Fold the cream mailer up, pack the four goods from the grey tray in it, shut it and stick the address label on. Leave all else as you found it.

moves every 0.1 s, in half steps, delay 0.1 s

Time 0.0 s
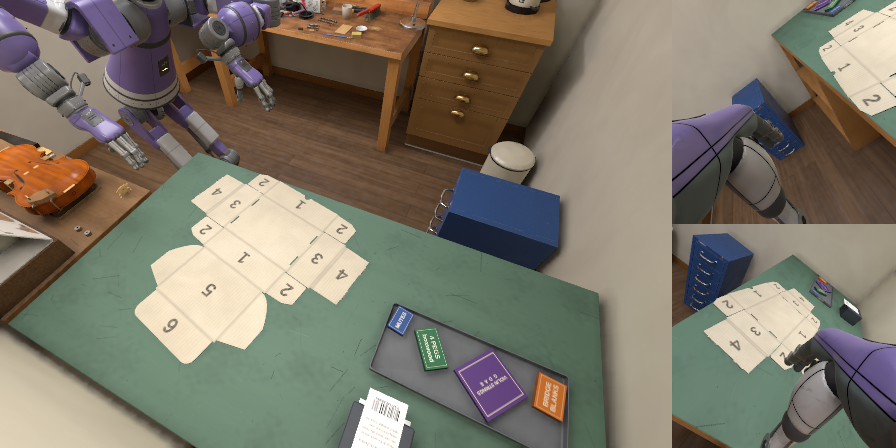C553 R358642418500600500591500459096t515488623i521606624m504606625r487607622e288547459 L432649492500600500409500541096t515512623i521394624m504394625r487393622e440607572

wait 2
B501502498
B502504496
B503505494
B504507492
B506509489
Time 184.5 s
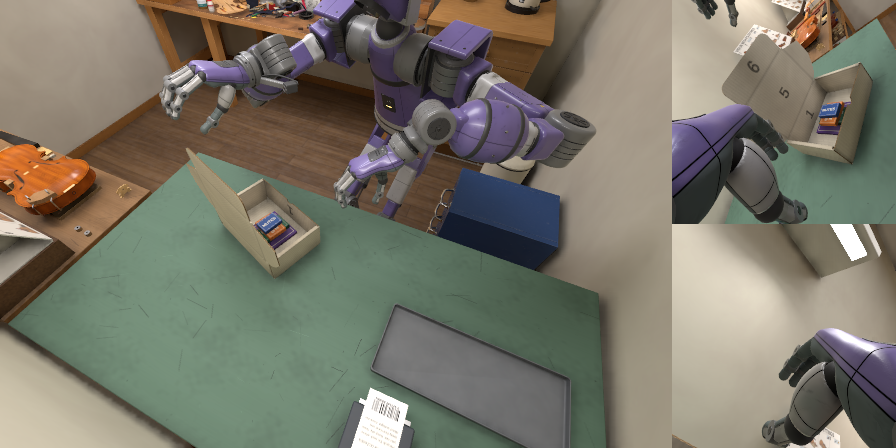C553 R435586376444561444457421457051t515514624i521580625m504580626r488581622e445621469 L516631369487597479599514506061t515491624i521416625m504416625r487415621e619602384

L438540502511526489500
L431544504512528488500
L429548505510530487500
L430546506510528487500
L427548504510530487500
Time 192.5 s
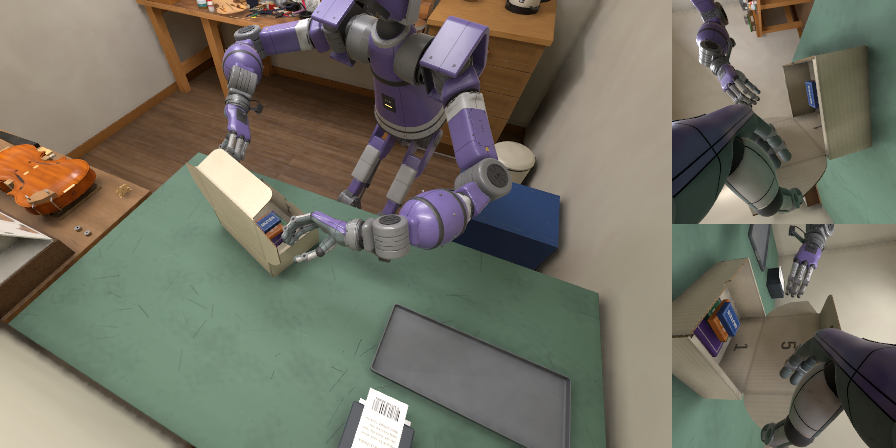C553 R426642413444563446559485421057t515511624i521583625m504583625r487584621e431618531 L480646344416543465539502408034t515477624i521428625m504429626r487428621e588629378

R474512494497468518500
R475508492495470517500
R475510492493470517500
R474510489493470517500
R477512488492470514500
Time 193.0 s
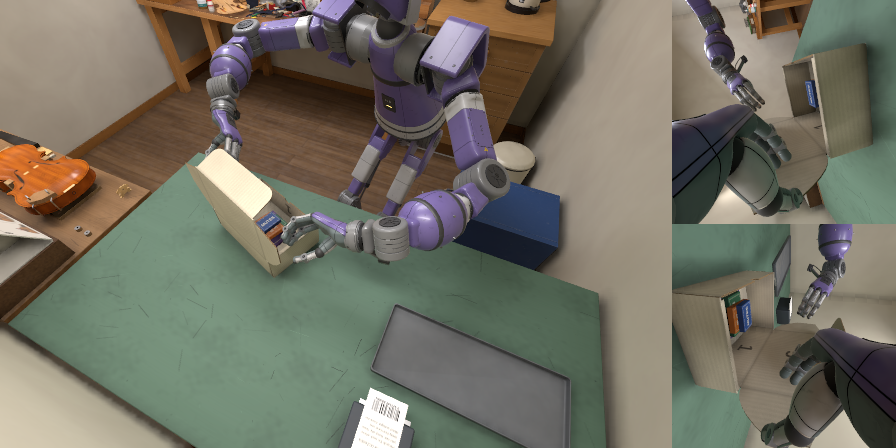C553 R420645411452552429580493441057t515511624i521583625m504583625r487584621e430614531 L480646343416542466539502408034t515477624i521428625m504429626r487428621e587630378

R480508490490472513500
R483506493491476511500
R487506495494482508500 L500500500
R493504495496490505500
hold
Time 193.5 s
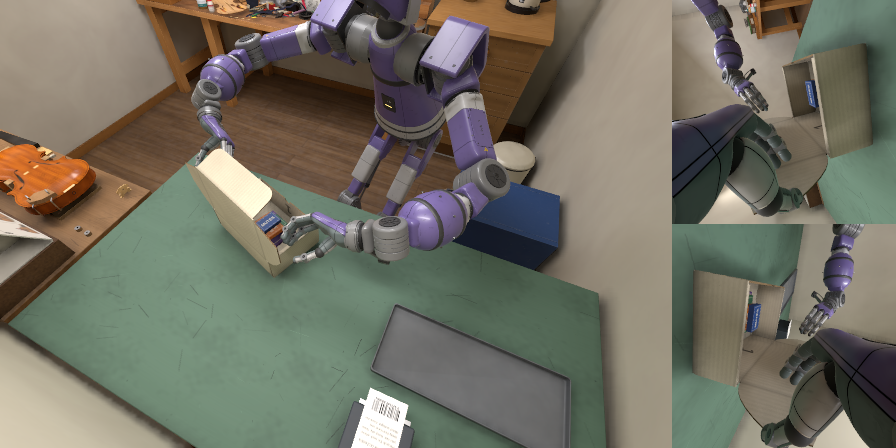C553 R415647408464543417591498459057t515511624i521583625m504583625r487584621e431623527 L480646343416542466539502408034t515477624i521428625m504429626r487428621e587630378

hold
R489502485499486502500t500499500i500501500m500501500 L486502492497512501500t500502501i500499500m500498500r500499500
R476504470498472504500t500498500r500501500 L469504485497524503500t500508501i500493500m500493500r500493500
R468504456497466503500 L456506482498528506500t500513500i500488500m500487500r500488500
R472502454495466502500i500501500 L452504484498528506500i500489500r500489500
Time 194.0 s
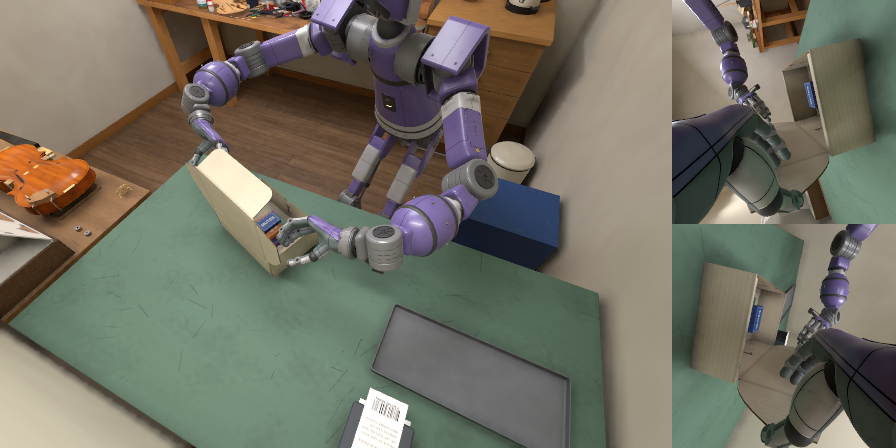C553 R413647404475540412596499472059t515510624i521584625m504584625r487584621e431626520 L475647342412540475528501404042t515481625i521425626m504425626r487424621e580630378

R487502458497476501500 L458500496497520503500
R498500462499486502500 L462498504498512499500
R508502466502498501500 L464502509501502498500
R515502469500506500500 L467502512501494498500e493500501
R519500480500518500500 L481502514500482500500e540520497
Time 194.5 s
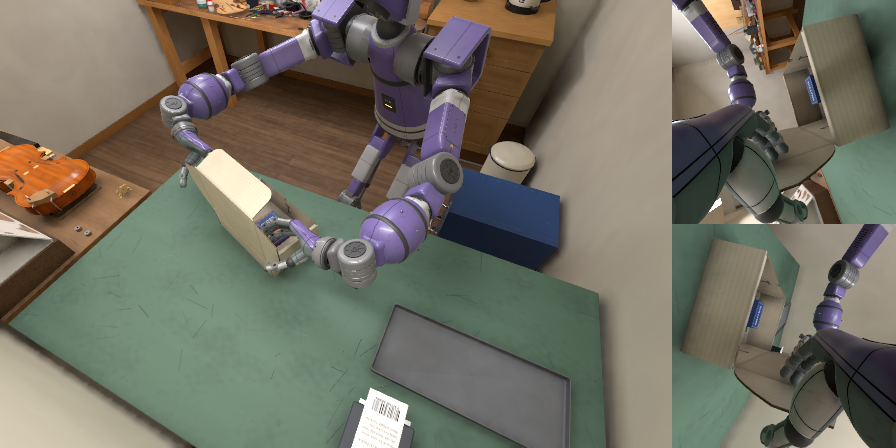C553 R412647393488539409599499487060t515509624i521584625m504584625r487585621e433626500 L465647342409538486516501401060t515490624i521416626m504416626r487416621e559625379

R516500494502530501500 L496500514498470499500
R516498504500536500500e492498562 L506498518500466500500
R517500507500534500500 L506498518500466500500
R517500505500534500500t499502500 L501500518500466500500t499498501
R516500502500532500500t499503501m500501501 L499500517500468500500
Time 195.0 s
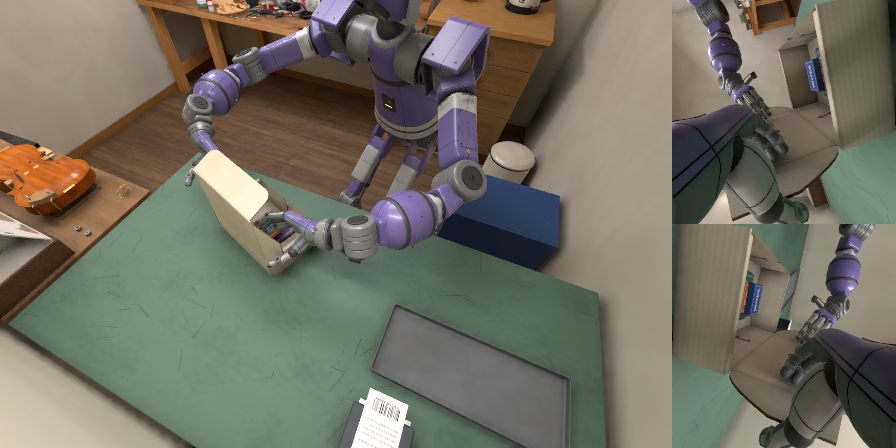C553 R415647393464539415592500461062t515507624i521584625m504584625r487585621e431627510 L464647345416539462542500409062t516493624i521416626m504416626r488415621e574630378

R515500500500530500500 L500500515500470500500
R513500499502526501500t500504501r501500500 L498500514500474500500t500497500m500501500r500501501
R514500497502522501500t500503500i500499500r500499500 L498500514500478500500t500492500i500503500m500502500r500506500
R516502498500518500500t501507500i500497500m500498499r500494500 L497500512498480499500t501485499i500507499m500504499e515468489
R515500495500518500500t501513499i500493500m500496499e501502498 L495500511498482499500t501480498i499510499m500505499e509466489
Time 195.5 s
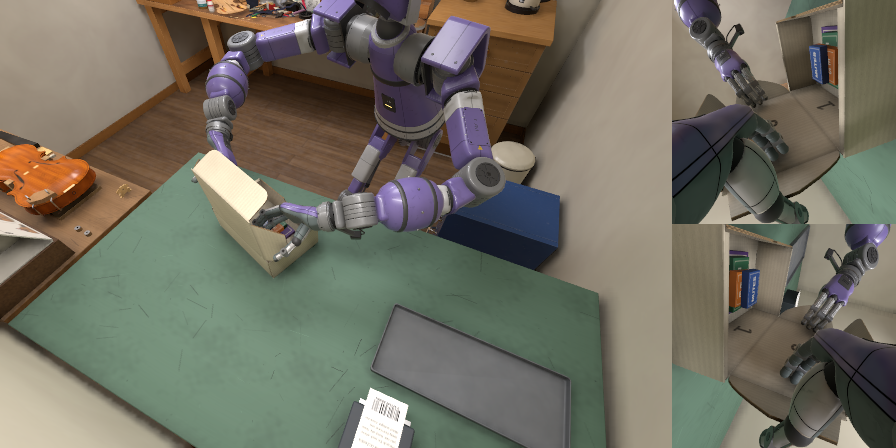C553 R418647394445539426580500441063t515506624i521584625m504585626r488584621e429617515 L465647348428539443562500422060t515492624i521417626m504417626r488418622e583628377

R514500493500518500500t500502500i500501500m500500499r500502500e507530494 L495502513500482500500t500501500i500497500m500498500r500495500e503478493
R509500493499520502500m500502500 L494500515500482500500
R512500492501524503500 L492502520500478500500t499512501
R515498489501530503500 L489500521498474499500t500506500
R521498485500532500500 L484500522498470499500t500503500
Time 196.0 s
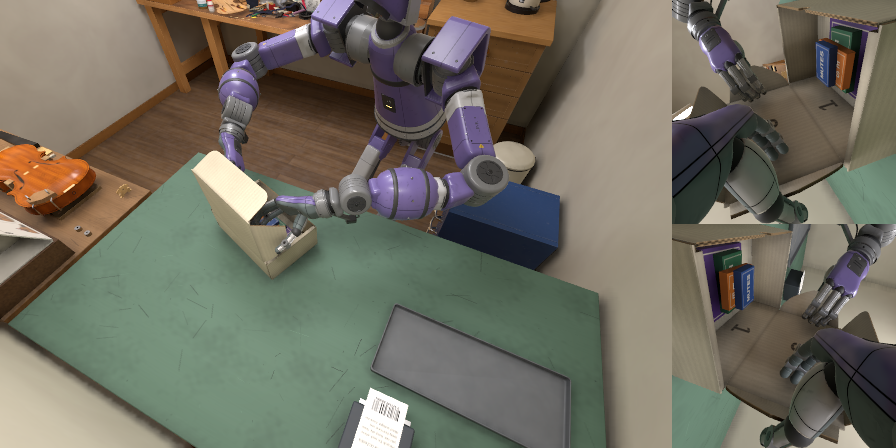C553 R422647393433539436569500428062t515508624i521584625m504585625r487585621e431625514 L464647352438539431574500433062t515493624i521416625m504416625r487415621e584626377

R527500483500532500500 L481498525498468499500
R531498483500530500500t500502500 L481498531500470500500t500498500
R534498482501526503500 L484500534500474500500t500497500
R536500482501522503500t500503500 L484500534498478499500t500496500
R532500485502522501500 L483500530499478497500t500496500
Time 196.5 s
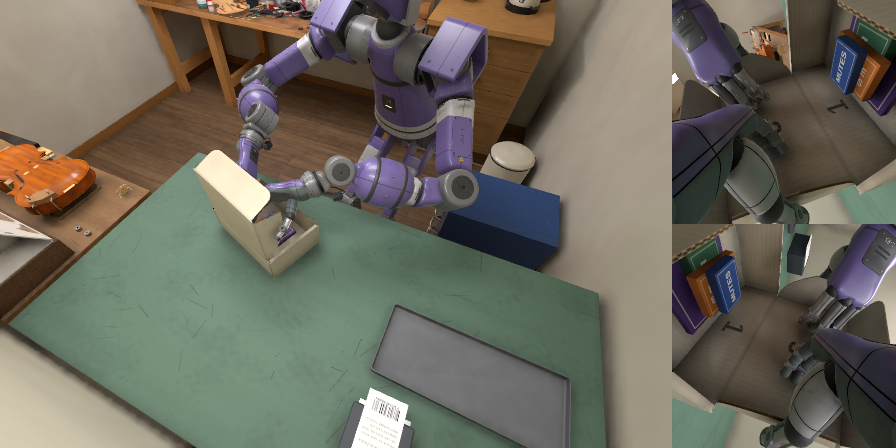C553 R429647389421539452552500414062t515508624i521584625m504585625r487585621e437638503 L460647359454539420587500451065t515495624i521416625m504416625r487415621e575641383

R517500496 L493500517t500495500
R494500510500502500500 L510500496500496500500
R467502527500490500500 L529502467500510500500t500494500
R446502542502480501500t500503500 L540502445501520498500
R448500556503486497500 L557498448503514497500
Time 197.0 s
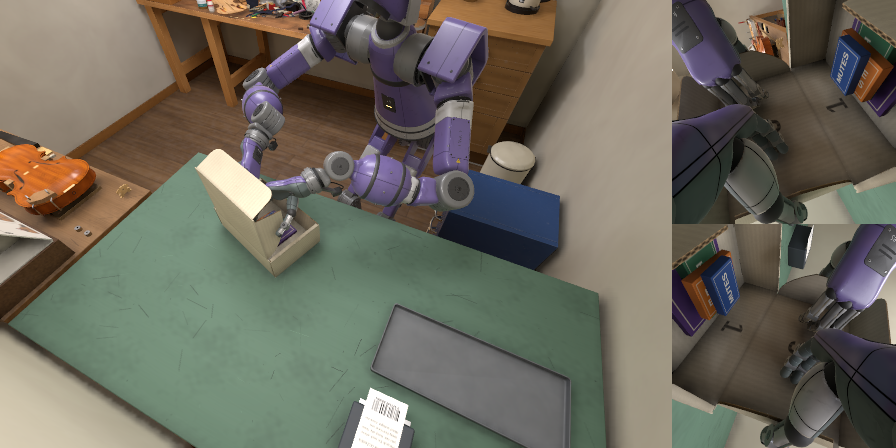C553 R430647390419539457547500412061t515509624i521584625m504585625r487585621e439641502 L461647360459538417590500456061t515491624i521416625m504416625r487415621e573644385

R467498569503500493500 L570498467506502496500t501498501
R505496576508512486500t500499500 L576496506514490493500t500501500
R538494574510518480500 L573494543520480489500t500502500
R552494563512522477500 L561494556522478488500
R544494551513522475500 L551494543524478488500
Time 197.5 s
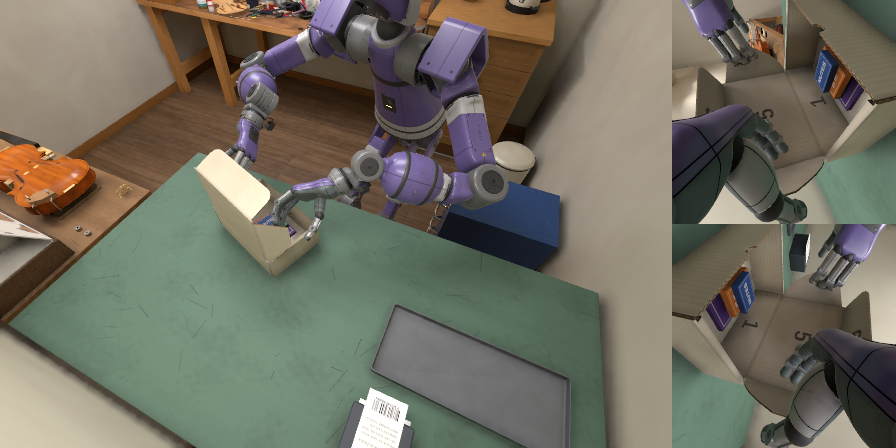C553 R428646409423550461545500411060t515510624i521584625m504585625r487585621e434634519 L480646359463550421591500458059t515490624i521416625m504416625r488415621e590637382

R525488539512522472500 L544490518528478490500
R503482529510520472500 L538482492529480493500
R482474527506518470500 L534474475530482495500
R469468528504516469500e487464516 L535466467531484498500
R462462528500516468500 L531460467532484500500
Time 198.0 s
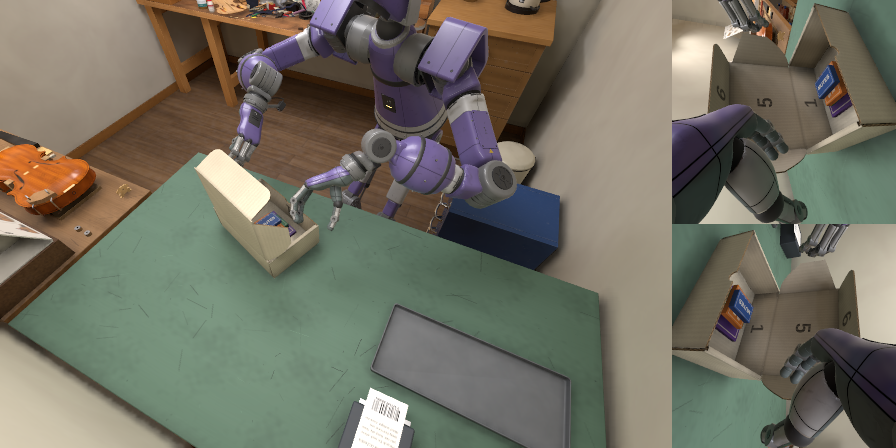C553 R431643420433571478529498404060t515510624i521584625m504585625r487585621e433632519 L491643360480570432597502474060t515490624i521416625m504416625r488415621e593633381

R459458526499514467500 L525458467532486500500
R459456520499512467500 L512458466534488501500
R462458512498512469500 L500458468533488503500
R460456496497510466500 L486454466533490505500
R455448479496510464500 L474448459536490506500
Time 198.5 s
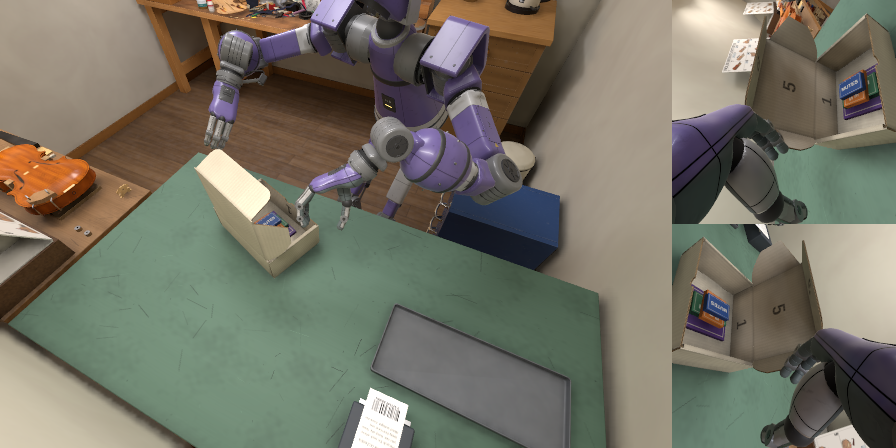C553 R422632425454587484515490402060t515510624i521584625m504585625r487585621e431623522 L495632353486588454599510488060t515490624i521416625m504416625r488415621e592626378

R453446463494508463500 L464446452536492506500
R451446456494508463500 L461446449536492506500
R459454459493506469500 L465454455530494506500
R468462467495504476500 L472464464524496506500
R480476481495502485500 L483476478516498504500
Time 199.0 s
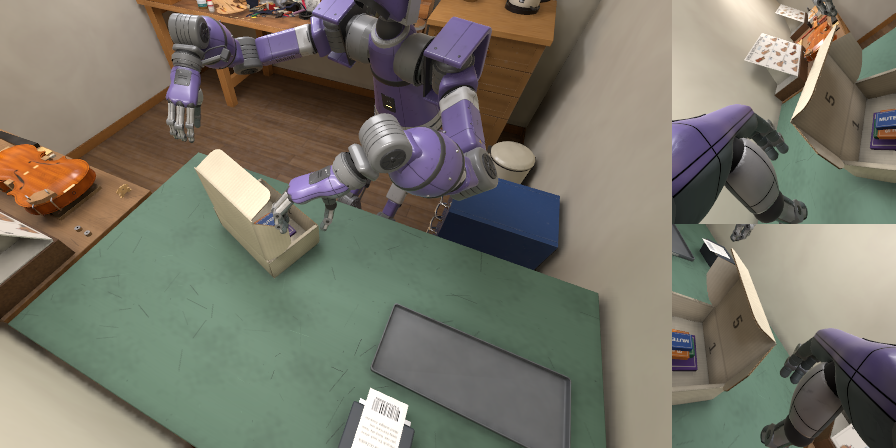C553 R411620415483597482505482402060t515510624i521584625m504585625r487585621e429618509 L486620342482597482598517498060t515490624i521416625m504416625r488415621e575618374

R490490492 L493490491
hold
hold
R498510462499504493500 L463510500508496501500
R500520422498506484500 L422520500516494502500
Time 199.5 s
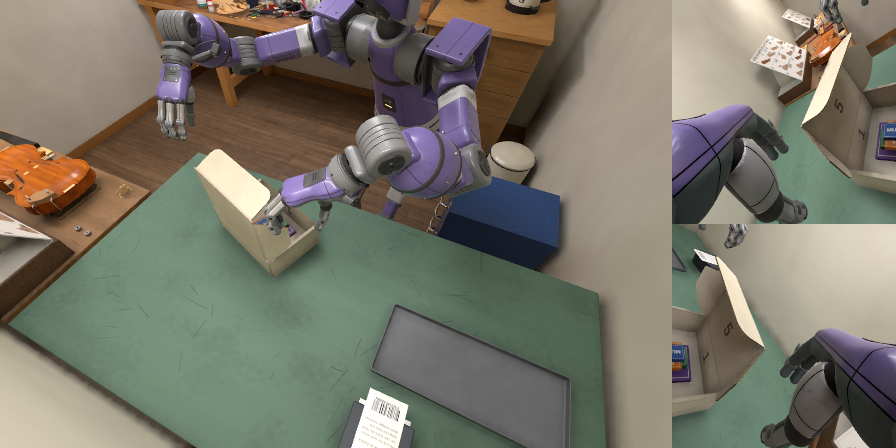C553 R409617413487597480503481402060t515510624i521584625m504585625r487585621e429616505 L484617340481597487598519500060t515490624i521416625m504416625r488415621e570616374

R502530397498508480500 L398528501520494504500
R505532400497508481500 L400532501518494503500
R511534433496506488500 L430536506512496503500
R516538468 L465538511
R519544491 L491542516
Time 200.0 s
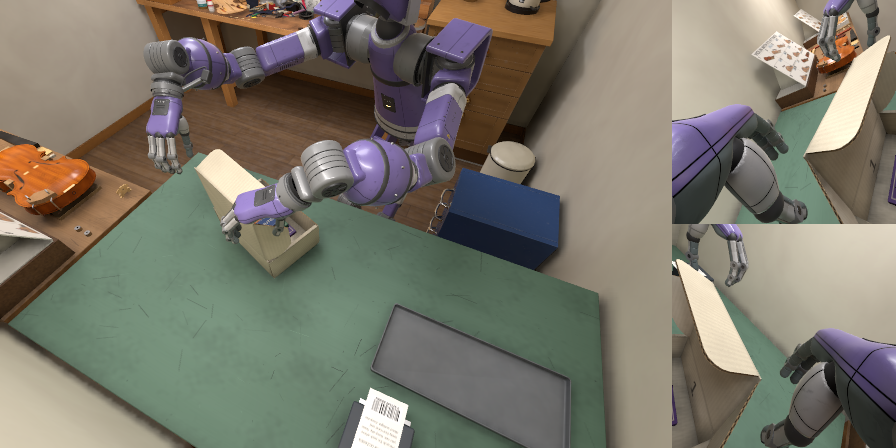C553 R411625392501598479494479402060t515510624i521584625m504585625r487585621e434617487 L463626342479598501598521507060t515490624i521416625m504416625r488415621e552614378

R522544498 L500544522499500502500
R528534501497500501500 L502534527498500504500e529534499
R538520503 L501520535
R544512503497500503500 L502512542497500503500
R549514503497500503500 L504514547497500503500
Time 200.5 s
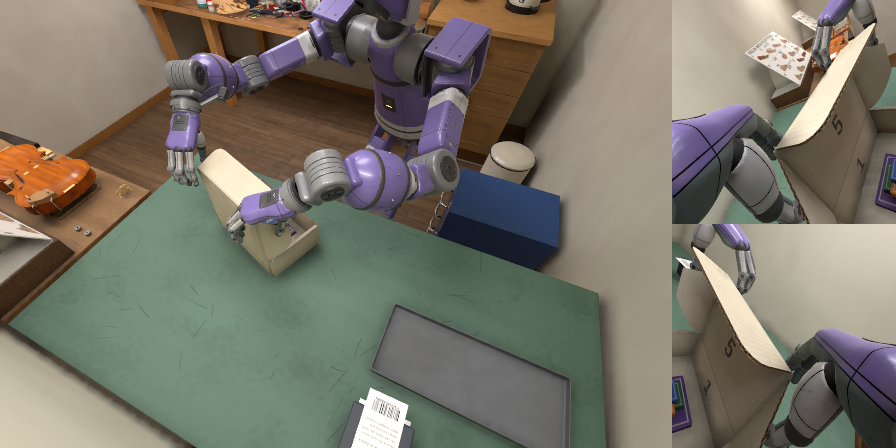C553 R419634391500597477494477403061t515509624i521584625m504585625r487585621e435624489 L462634349477597500597523507060t514491624i521416625m504416625r488415621e556622378

R548518505496500505500e499520523 L506518548496500505500t501500500
R544522508493500506500 L508522544495500507500
R539528516490500509500 L514528538492500510500
R532532522489500511500t502501500 L521530533489500511500t502499501
R527532524486500514500 L523532527488500514500t503499501
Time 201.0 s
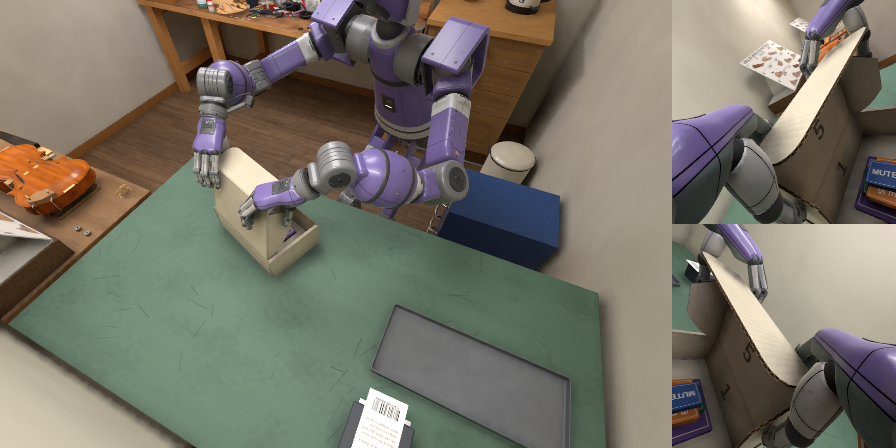C553 R430639394494596471496471404061t513509624i521584625m504585625r487585621e435631497 L464639359472596493596529506061t513492624i521416625m504416625r488415621e564631379

R525534523482500518500t503501500 L524534525483502519500
R521532522478500521500t503501501 L521532522477500523500t503498500
R519530521475500524500t504501501 L520530519475500524500t503498500
R518530520474500526500t503502501 L520532519474500526500
R518532520473500528500i501499500 L518536518471500527500
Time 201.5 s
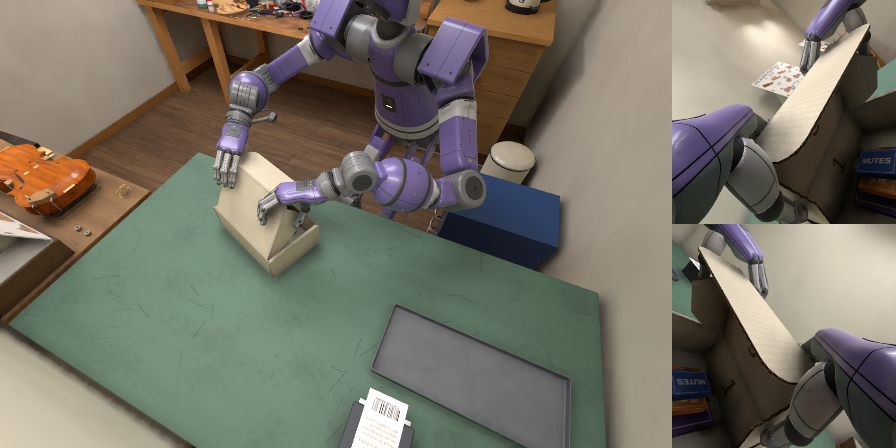C553 R435646399477585454503453412062t515508625i521585625m504585625r487585621e438641511 L470646365454586476588547498062t515492625i521415625m504416625r488415621e580642384

R515532517474500526500 L515534515475500524500t502498500i500502500
R514530514478500521500t502502500 L514530512478500521500t502497500
R508518508486500512500 L508520508486500514500
R502508501i500498501
hold
